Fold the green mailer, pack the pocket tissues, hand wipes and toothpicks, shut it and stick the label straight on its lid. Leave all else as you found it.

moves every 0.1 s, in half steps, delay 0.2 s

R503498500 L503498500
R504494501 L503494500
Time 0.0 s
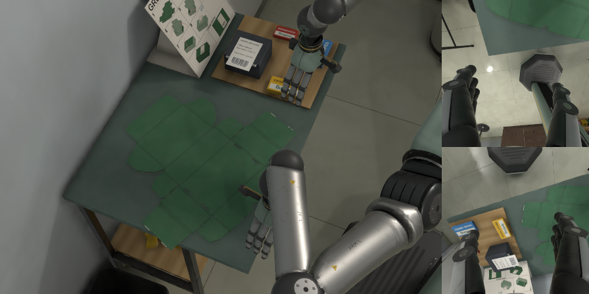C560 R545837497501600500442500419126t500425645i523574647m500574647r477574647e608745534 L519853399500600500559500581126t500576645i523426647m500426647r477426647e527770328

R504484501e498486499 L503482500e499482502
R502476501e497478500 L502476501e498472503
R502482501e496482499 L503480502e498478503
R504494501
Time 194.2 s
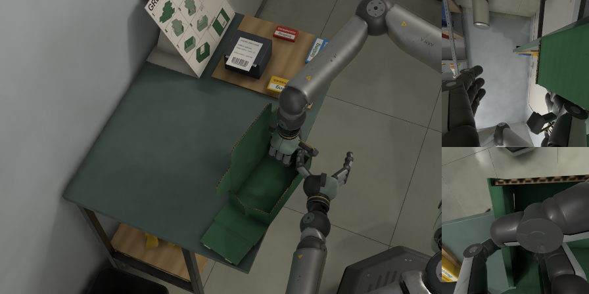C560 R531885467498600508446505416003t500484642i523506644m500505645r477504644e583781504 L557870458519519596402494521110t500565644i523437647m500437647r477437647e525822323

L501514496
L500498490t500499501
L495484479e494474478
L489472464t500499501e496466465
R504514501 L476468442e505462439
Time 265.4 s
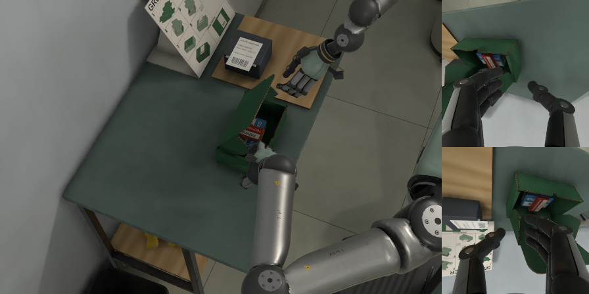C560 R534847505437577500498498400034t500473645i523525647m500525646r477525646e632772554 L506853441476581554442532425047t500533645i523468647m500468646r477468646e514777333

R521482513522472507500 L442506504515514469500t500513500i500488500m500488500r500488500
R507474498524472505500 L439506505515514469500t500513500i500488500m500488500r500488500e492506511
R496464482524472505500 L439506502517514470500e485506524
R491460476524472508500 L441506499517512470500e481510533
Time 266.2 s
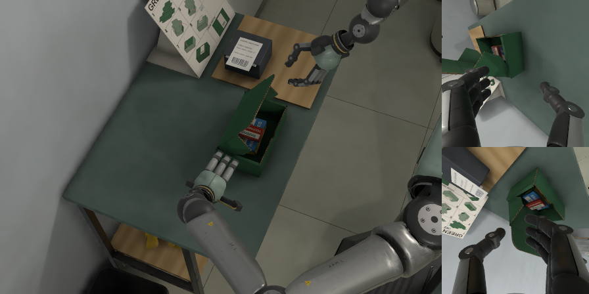C560 R537835503429570497537534414034t500473645i523525647m500525646r477525646e643769556 L482857438523564573454573450088t500554645i523447647m500448647r477448647e516785326

R489458477522472507500 L475514581513512472500
R488460476522472507500 L478516581513510472500
R478470466524472508500e469476487 L485514581513508475500
R466476452524472508500 L497514582511508481500
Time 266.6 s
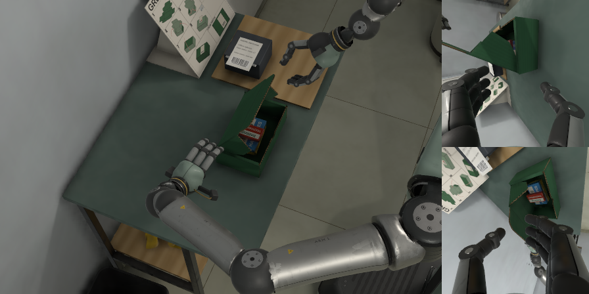C560 R534826498427568494552550431034t500473645i523525647m500525646r477525646e640764554 L476859452544549576467587463089t500554645i523447647m500448647r477448647e508792347

R457484444522472507500 L515506583507504490500
R452490440522472507500 L537502585
R452490440524472508500 L547498584
R457490444522474507500e437482471 L545496580
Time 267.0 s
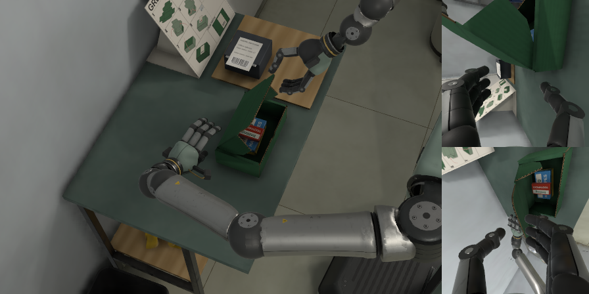C560 R525822488425565490562564453034t500473645i523525647m500525646r477525646e631759551 L477862471553537576477593471089t500554645i523447647m500448647r477447647e507802371

R473494465514484505500 L528496550
R491498488504494501500
hold
hold
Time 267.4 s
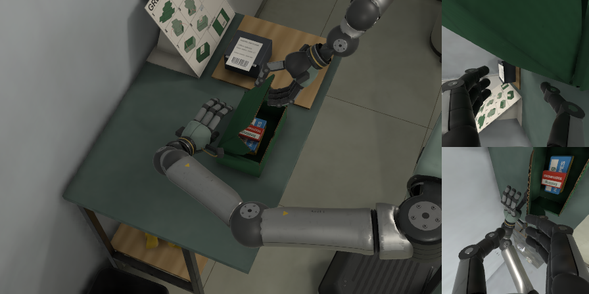C560 R518821478424564487565571472034t500473645i523525647m500525646r477525646e619755545 L484862485552537577477593471089t500554645i523447647m500448647r477447647e508804378

R510520500 L514496505
R512542501 L523492512
R498552506 L525492516
R486546509 L522494514
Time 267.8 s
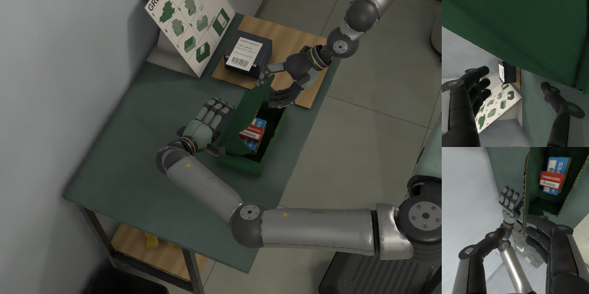C560 R519824479425564487565570472035t500473645i523525647m500525646r477525646e618757545 L485861485552537577476593471089t500554645i523447647m500448647r477447647e508804378

R488530506 L515496506
L507496500
R501498498502500501500
Rt500502500i500498500m500499500r500499500
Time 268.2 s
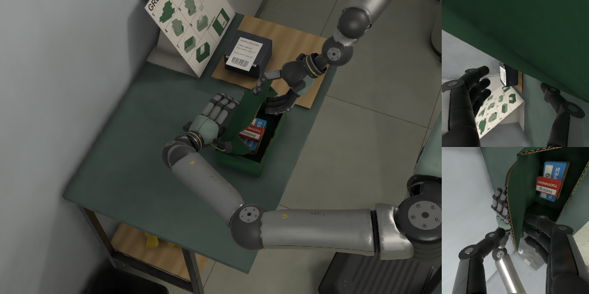C560 R516832480425564486565570472035t500473645i523525647m500525646r477525646e616763547 L489860488552537577477593471089t500554645i523447647m500448647r477447647e508804377

Rt500505500i500495500m500496500r500495500
Ri500495500
Rt500505500i500495500m500496500r500495500
Rt500505500i500495500m500496500r500495500
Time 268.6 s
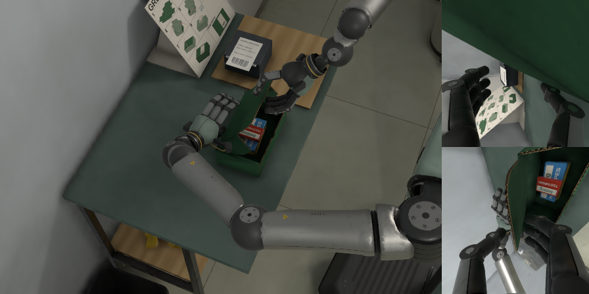C560 R516832480424564487565571472030t500475645i523523647m500523646r477523646e616763547 L489860488552537577476593471089t500554645i523447647m500448647r477447647e508804377

Rt500505500i500495500m500496500r500495500
Rt500505500i500495500m500496500r500495500
Rt500505500i500495500m500496500r500495500
Rt500505500i500495500m500496500r500495500
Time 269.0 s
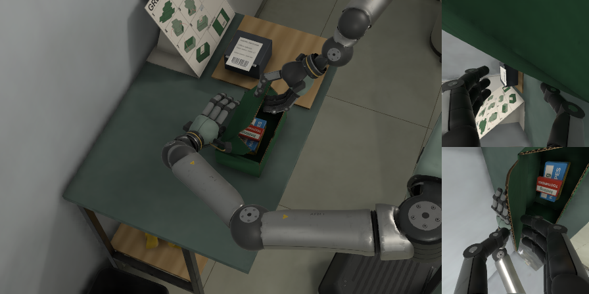C560 R516832480424564487565571472020t500481645i523517647m500519646r477517646e616763547 L489860488552537577476593471089t500554645i523447647m500448647r477447647e508804377

Rt500505500i500495500m500496500r500495500
Rt500505500i500495500m500496500r500495500
Rt500505500i500495500m500496500r500495500
Rt500505500i500494500m500496500r500495500
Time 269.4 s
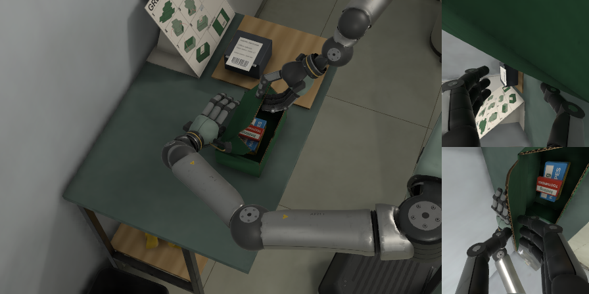C560 R516832480424564487565571472011t500486645i523511647m500514646r477512647e616763547 L489860488552537577476593471089t500554645i523447647m500448647r477447647e508804377

Rt500500499i500499499m500496500r500495500
Rm500496500r500496500
Rt500499499i500500499m500495500
Rm500495500
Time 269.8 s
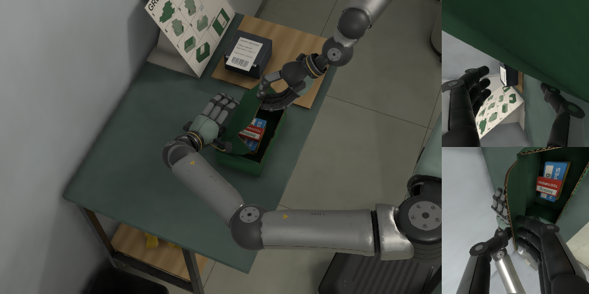C560 R516832480424564487565571472004t500488645i523510647m500510646r477506647e616763547 L489860488552537577476593471089t500554645i523447647m500448647r477447647e508804377

Rt500504499i500498499m500499499r500498499
Rt500514494i500492497m500495497r500493497
Rt500523488i500488495m500491495r500488494
Rt500524486i500487494m500489494r500487493
Rt500523487i500486494m500488494r500487493
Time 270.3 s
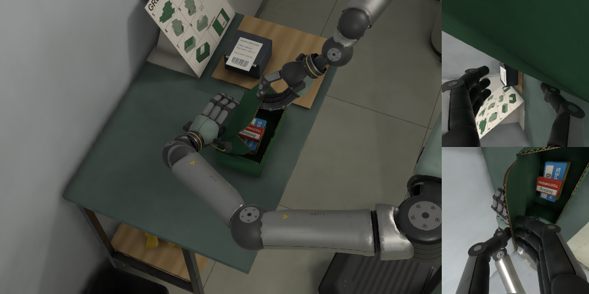C560 R516832480424564487565571472001t500488644i523509646m500507646r477504646e616763547 L489860488552537577476593471089t500554645i523447647m500448647r477447647e508804377

Rm500489495
Rr500487494
hold
R504500498500500503500
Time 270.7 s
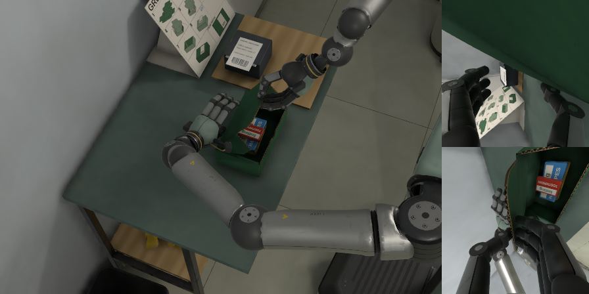C560 R516832480425564487565571472000t500490644i523508646m500506645r477504646e616763547 L489860488552537577476593471089t500554645i523447647m500448647r477447647e508804377

R513510492505500514500
R527524487511500526500e507540515
R531530485513498529500e513556519
R529532487513500529500e516576522
R519530491513500527500e517586520
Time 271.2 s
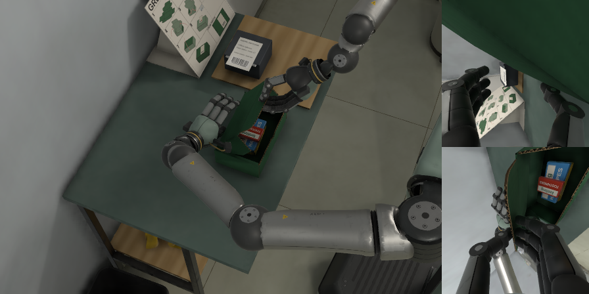C560 R518835479419557489558577475000t500490644i523508646m500506645r477504646e617767548 L489860488552537577476593471089t500554645i523447647m500448647r477447647e508804377

R510526493511500526500e520592517 Le501502508
R507522498509500522500e519598511
R503526500510500520500e512608501
R499528502511500523500e500610490
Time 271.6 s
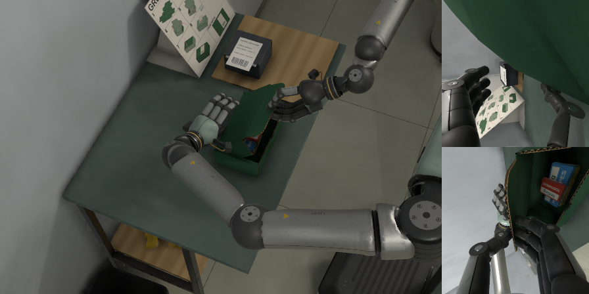C560 R523840476409541492541589482000t500490644i523507646m500506645r477503646e620783552 L489860488552538577476593471089t500555645i523447647m500448647r477447647e508804377

R496532505511500523500e494608481
R491538508513502527500e497614473 Lt500499500
R487546511515502531500e491604466
R484550511515504531500 Lt500498500
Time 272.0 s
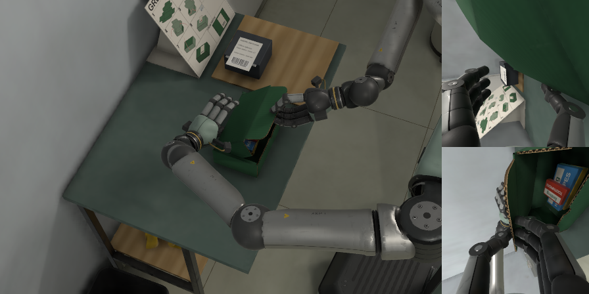C560 R524843476404527494528595488000t500490644i523506645m500505645r477503646e622804551 L488860488551538577475592471090t500556645i523447647m500448647r477447647e508804377

R482544511513502527500i500493496m500489495r500483491 Lt500498500
R482536511509502519500i500494497r500480490
R482526511503502512500t500521489i500495497m500488494r500477489
R481524509500502507500
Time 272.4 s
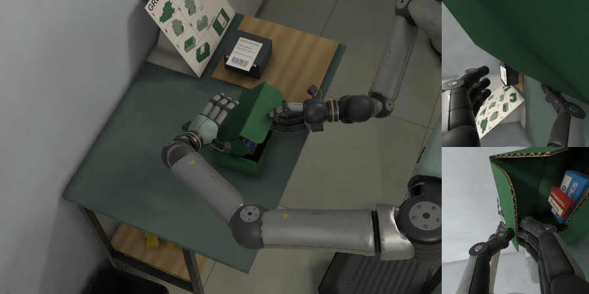C560 R521851477400507496507600498000t500491643i523503644m500506646r477509648e621822545 L488860488552538577475593471090t500555645i523447647m500448647r477447647e508804377

R484522508t500516492i500497498m500490495r500480491
R503508500494500488500t500506497i500499499m500496498r500493497
R519490491489500474500t500501499i500501500m500500499r500500499 Lt500497501
R520474490485500469500m500500499
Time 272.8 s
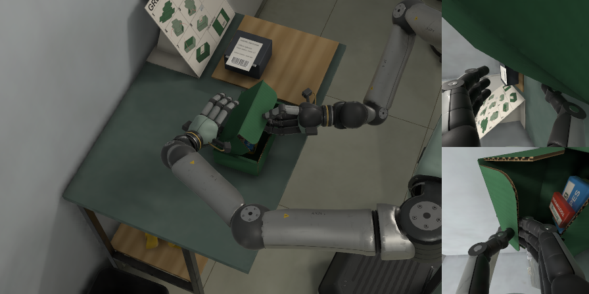C560 R518855479400499497499600501000t500490643i523502644m500507647r477511649e619826542 L488860488551538577475593472090t500556645i523447647m500448647r477447647e508804377

R514466491484500468500t500501499i500501500m500501499r500501499e506428532
R509462494484500471500t500499500i500501500r500501500e503412532
R506462495486500472500t500498500i500503500m500503500r500503500 L504498495t500501500i500498500m500498500r500498500
R508468496489502474500t500492501i500510501m500509500r500507499 L493498480t500505500i500495500m500494500r500495500
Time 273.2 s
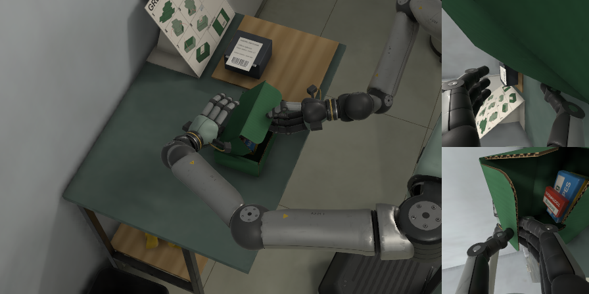C560 R522851477402519496519598492002t500489643i523504645m500509647r477513649e621817548 L488860488552538577476593471089t500554645i523447647m500448647r477447647e508804377

R512476494494504478500t500485502i500515502m500512501r500510499e495412514 L478496462t500510500i500491500m500491500r500491500
R513482489494504481500t500480502i500517502m500513500r500510498e481418506 L473496453t500513499i500489500m500489500r500489500
R511482488496504482500t500485501i500515501m500512500r500509499e476424499 L473496453t500513500i500489500m500489500r500489500
R513486492496506482500t500492500e464428488 L474496454m500493500
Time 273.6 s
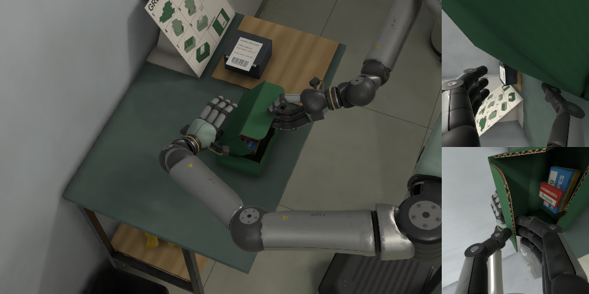C560 R523845476407536495536592484015t500483643i523512645m500515647r477518648e622799552 L486860484552537577476593471097t500558645i523443647m500443647r477443647e507803375

R514488498496506482500t500499500e457432481 L476494458t500505500
R513486499496506482500t500502500e452434474 L475496457t500501500
R504482501495506479500e449428468 L484496448
R495474504495506474500e456424465 L499496427
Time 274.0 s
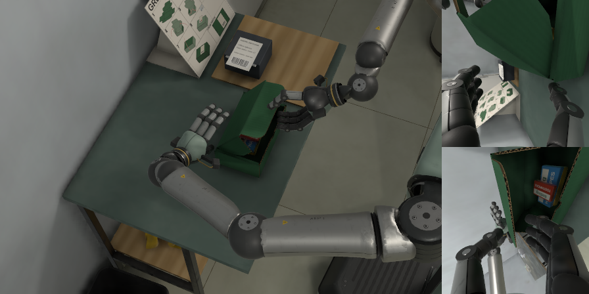C560 R526842475412546497546587480040t500469644i523526646m500527647r477527647e615784550 L480860474552537577476593471120t500570645i523432647m500432647r477432647e507802371

R489470504492508467500 L517500413502500504500
R489468504492508464500 L538502418506498509500
R489470504493506465500 L561504438508494516500e521496384
R491472506491506466500 L579506457509492524500
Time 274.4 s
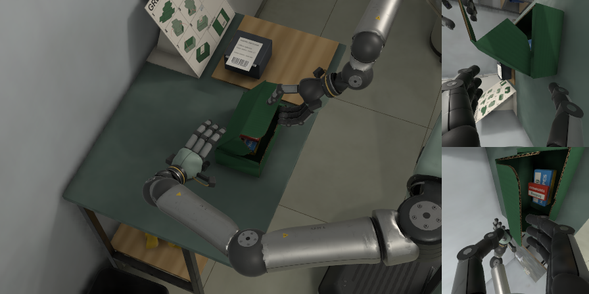C560 R525838476421562498560576475038t500471645i523527646m500527647r477527647e607768544 L479860460551538577475593471120t500570645i523432647m500432647r477432647e507800358

R489478504491506466500 L588506468513490529500
R482488504492504467500 L590508472515490531500
R475498504494504468500 L590510472515490531500
R469500505494504468500 L590510472515490531500
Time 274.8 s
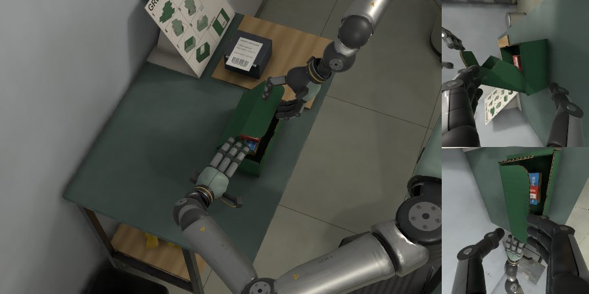C560 R523832477440580497576556468038t500471645i523527646m500527647r477527647e605759539 L494861449540540583461589476120t500570645i523432647m500432647r477432647e514800332

R469502505492504467500 L587512482515490531500
R471504506492504467500 L589514501515490531500
R478504506495502474500 L586514519515488531500
R489502504 L585516530515488531500
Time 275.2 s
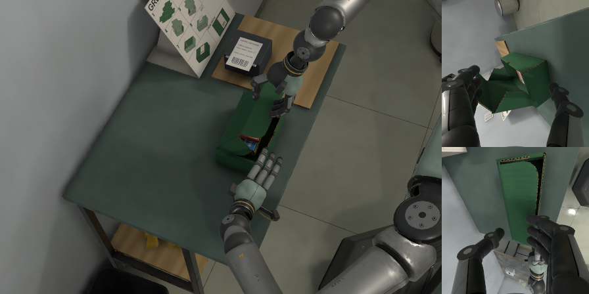C560 R516833477461592495586534463038t500471645i523527646m500527647r477527647e597757532 L512864443523538589442580481120t500570645i523432647m500432647r477432647e525801315

R499500502500500497500 L580516544513490529500e491538523
R504498501 L568514563511492526500e477550548
L556512579511492523500e473564567
L546512589510492520500e474570583
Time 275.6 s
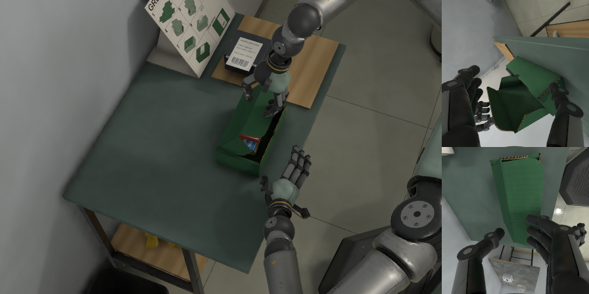C560 R513833478473596493590522461038t500471645i523527646m500527647r477527647e592757528 L529868450507532594427567483120t500570645i523432647m500432647r477432647e527807314

L534510575508494516500e480558575
L520504540e492532541
hold
hold
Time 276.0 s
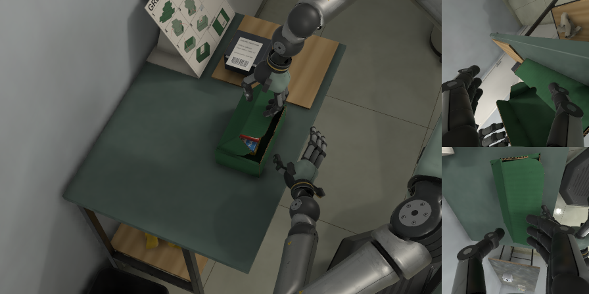C560 R513833478473596493590522461038t500471645i523527646m500527647r477527647e592757527 L539870467498526597419556483120t500570645i523432647m500432647r477432647e521820330

hold
R502516501502500501500 L497500508
R499534502502500504500 L491500516
R503542500501500506500 L489498519
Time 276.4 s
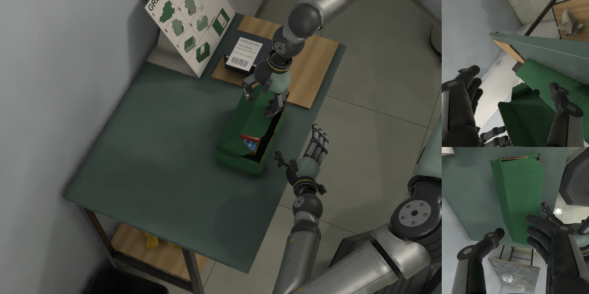C560 R513833478473596493590523462038t500471645i523527646m500527647r477527647e592757528 L539870468497526597419556483120t500570645i523432647m500432647r477432647e521822331

R507538500502500507500e500516507 L490498517
R510540497502500507500 L494498511
R510540497504500508500i500501501
R507540498504500511500
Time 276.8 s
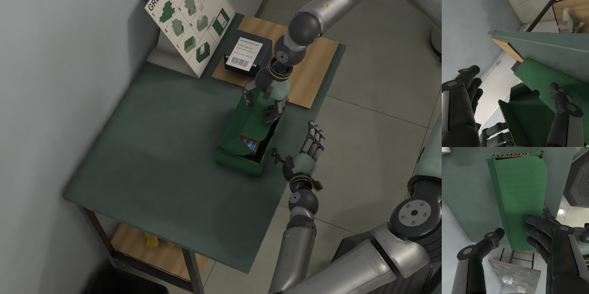C560 R513841478469595494589526462038t500471645i523526646m500527647r477527647e591761529 L537870472497526597419556483120t500570645i523432647m500432647r477432647e520822334

R504538501507500515500
R502538501507500518500
R500536503509500519500
R506534499509500522500
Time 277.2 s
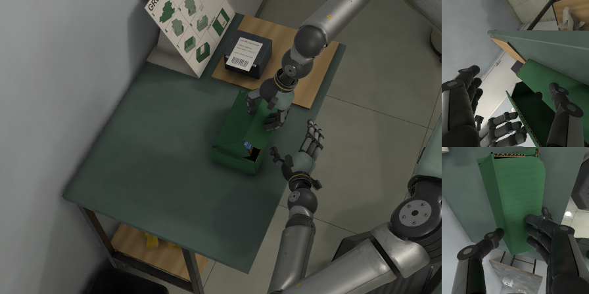C560 R514850477462593498586534463038t500471645i523527647m500527647r477527647e591765531 L537870472497526597419556483120t500570645i523432647m500432647r477432647e520822334

R514532495511500523500
R518530493509498519500i500502500
R515528493503498512500
R511530496499500502500
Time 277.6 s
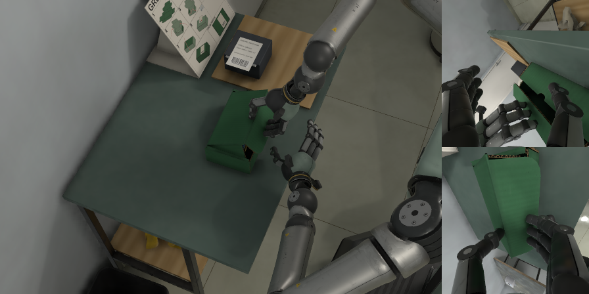C560 R515857477449586504580549466038t500471645i523527647m500527647r477527647e591770532 L537870472497526597419556483120t500570645i523432647m500432647r477432647e520822334

R508528499496500489500
R506516499t500500501
R503504500498500496500
hold
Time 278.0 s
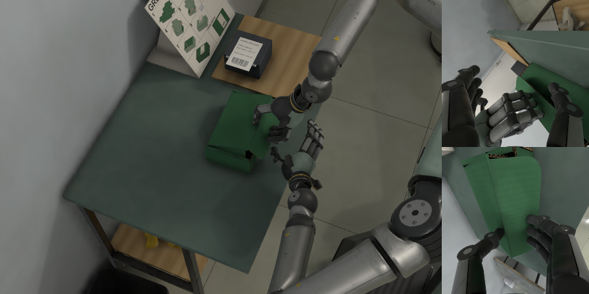C560 R517863476448585504579550466039t500471645i523528647m500527647r477527647e591774533 L537870472497526597419556483120t500570645i523432647m500432647r477432647e520822334

Ri500499500
hold
R501490498500498500500 L499500482498502503500t500503500i500497500m500497500r500497500
R501466498498496499500i500498501e507476500 L493500442496506509500t500507500i500494500m500493500r500493500
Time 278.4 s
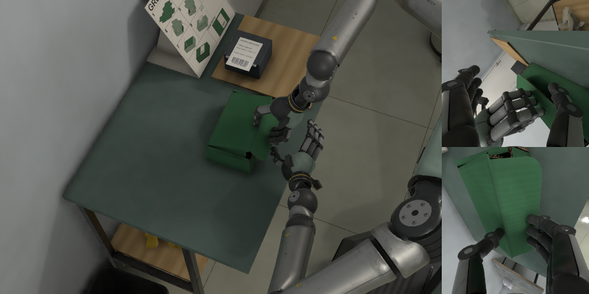C560 R517864476449586503580549466039t500471645i523528647m500527647r477527647e591774533 L537870472497526597419556483120t500570645i523432647m500432647r477432647e520822334

R500448500498494493500 L487502413495510514500t500510498i500491498m500491498r500491498
R493442502494496488500t500500499i500498500 L482502407497512515500t500511496i500490496m500490496r500490496
R485444507493500485500 L469502415494516518500t500511494i500489494m500490494r500490494
R480446510493500482500 L450504433492522521500t500512492i500488492m500488492r500488492
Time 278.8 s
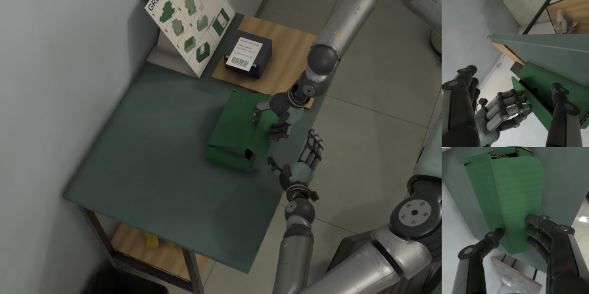C560 R517858476451587501582547467039t500471646i523527647m500527647r477527647e592770533 L535871462500528596415551485126t500576645i523426646m500425646r477425646e523817325

R480448510493500482500 L436506445492526521500t500512490i500488491m500488491r500488491e505452476
R480448510493500482500 L432506450491526523500t500513489i500488491m500487491r500487491
R492454504493500485500i500501500 L436504465491526523500t500513488i500487491m500487491r500487491
R519464491496504492500 L437504488489526522500t500511491i500489494m500489494r500489494
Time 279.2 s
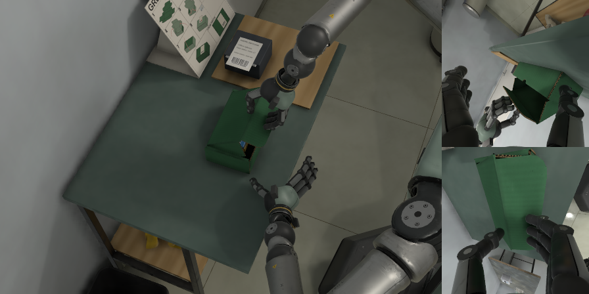C560 R513847477462593496588534466039t500471645i523526647m500527647r477527647e592764531 L525872445509534594407537496126t500588638i523413639m500413639r477413639e527806313

R540474482498506496500 L436502505489526522500i500493496
R547478480498506496500 L434502511489526524500m500497498r500497498
R536482485498504496500 L434506509489526524500
R518490493 L432506507489526524500
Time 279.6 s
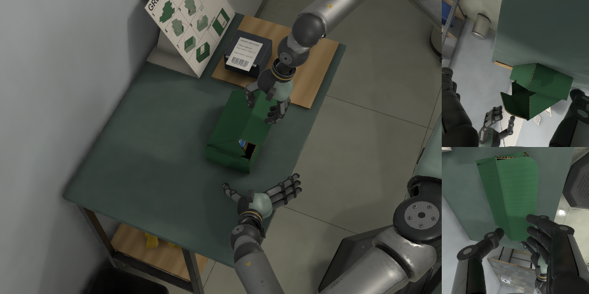C560 R516839476469595494589526463039t500471645i523527647m500527647r477527647e592759529 L510873441520543588403521512126t500600627i523399630m500399630r477399630e524801316

L439506515490522520500
L450508538494516515500e461492573
L462510554494510511500e467496575
R504498501 L470508557496508509500e469500576
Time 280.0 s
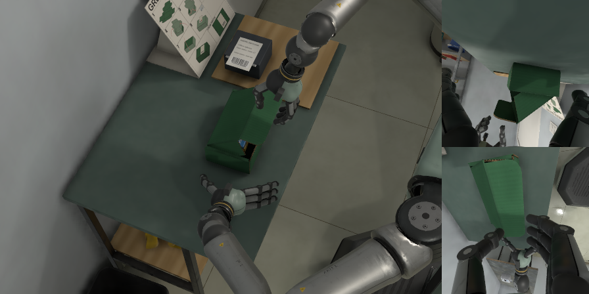C560 R520837474471596494589524461039t500471645i523527647m500527647r477527647e593758530 L496875443528553580405506530126t500601626i523399629m500399629r477399629e517799327

Re500494497 L482508551497506508500
L501506546
L515506541
L519506539
